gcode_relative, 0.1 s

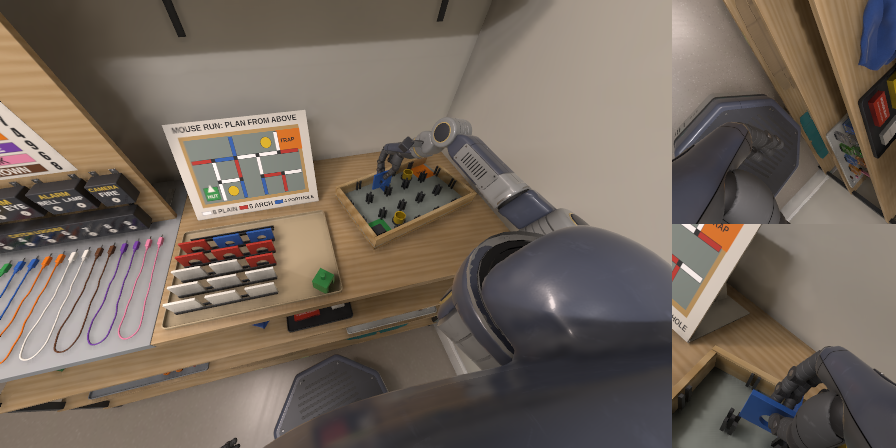R 553 -415 990, 6 23 -97, 100 7 7, 4, tips 15 37 124, 23 56 126, 6 56 125, -10 40 64, -22 39 57. L 98 250 686, 6 -99 -14, -40 -15 90, 96, tips 15 12 123, 21 -106 124, 4 -106 125, -13 -107 122, -28 -104 102. Base. Head -25 52. Camera 99 -33 1466, 55 -26 -79, -42 -91 0

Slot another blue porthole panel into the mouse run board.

T1 G91 G1 X0.1 Y0.5 Z-4.1 A-0.7 B-0.1 C0.0 S0.8
